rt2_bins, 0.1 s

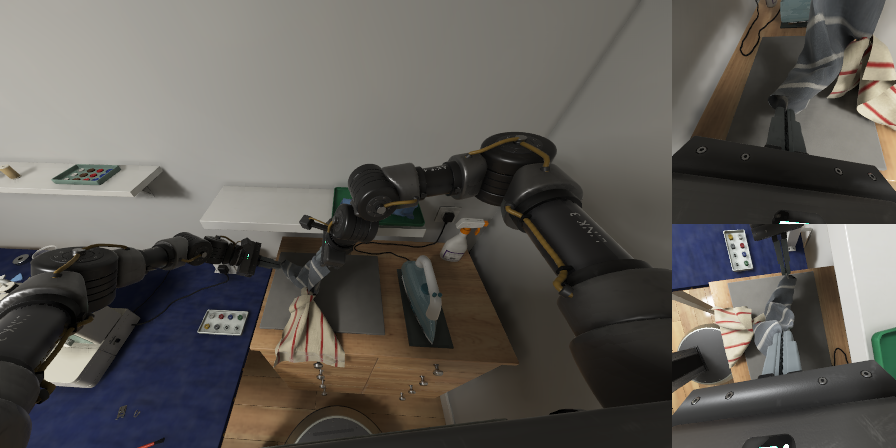R 509 3 1143, 30 36 -88, 95 -14 27, 2. L 606 164 978, 4 -83 -56, -95 14 -28, 2. Base. Head -5 45. Camera 131 -6 1645, 70 -6 -71, -9 -100 0

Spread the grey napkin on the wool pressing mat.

0 126 123 121 130 129 128 248 132 129 126 127 122 128 249 128 128 128 128 128
